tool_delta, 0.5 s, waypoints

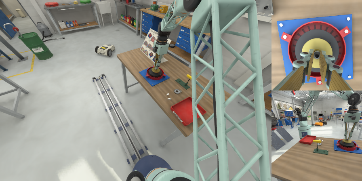R 215 582 784, 0 100 0, 31 0 -95, 16. Base. Camera 696, 0 78 62, 100 0 0

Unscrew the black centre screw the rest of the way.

R500500500500500596500 B500500500
